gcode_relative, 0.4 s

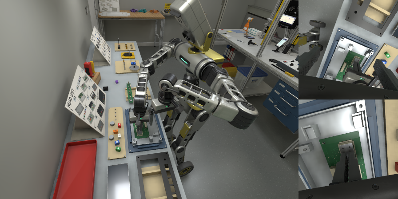R 450 164 908, 1 4 -100, 98 -19 0, 4. L 380 290 1093, 0 0 -100, 100 0 0, 110. Base. Camera 653 736 1645, -31 -70 -64, -93 37 5

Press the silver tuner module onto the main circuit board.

T1 G91 G1 X-0.3 Y-0.3 Z-6.3 A4.9 B-0.9 C0.0 S0.0
